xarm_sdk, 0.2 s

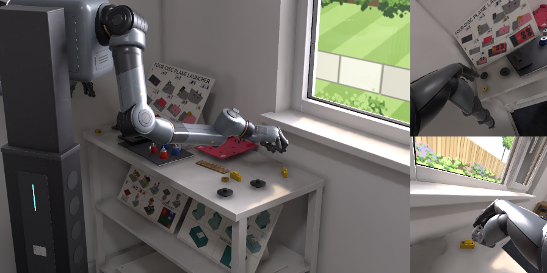R 345 -637 109, 49 -26 -83, 7 -94 34, 10, tips 16 33 123, 25 59 124, 6 60 124, -13 42 59. L 419 179 194, -1 0 -100, -94 34 0, 96, tips 17 13 122, 29 -106 123, 6 -107 125, -18 -107 121. Base. Camera -1542 -1036 849, 89 31 -34, 33 -94 0
right.set_servo_cartesian([345.3, -637.3, 109.0, 157.8, -26.2, 14.5])
right.set_gripper_position(88)
right.move_thumb(16.5, 32.8, 123.2)
right.move_index(24.5, 58.5, 124.4)
right.move_middle(5.6, 59.9, 124.2)
right.move_ring(-13.4, 41.8, 58.6)
left.set_servo_cartesian([419.5, 179.4, 193.7, 179.7, -0.2, -109.9])
left.set_gripper_position(850)
left.move_thumb(16.9, 12.7, 121.9)
left.move_index(29.1, -106.0, 123.5)
left.move_middle(5.6, -107.0, 124.6)
left.move_ring(-18.0, -107.0, 121.0)
base.move(0.0, 0.0, 0.0)

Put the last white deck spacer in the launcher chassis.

right.set_servo_cartesian([344.2, -574.3, 108.5, 158.9, -22.3, 21.6])
right.set_gripper_position(0)
right.move_thumb(17.4, 38.2, 122.0)
right.move_index(24.6, 55.4, 123.8)
right.move_middle(5.6, 58.5, 124.0)
right.move_ring(-13.3, 41.8, 59.2)
left.set_servo_cartesian([419.0, 179.6, 194.1, 179.8, -0.2, -109.9])
left.move_thumb(16.8, 12.6, 122.0)
left.move_middle(5.6, -106.9, 124.6)
base.move(0.0, -0.1, 0.0)
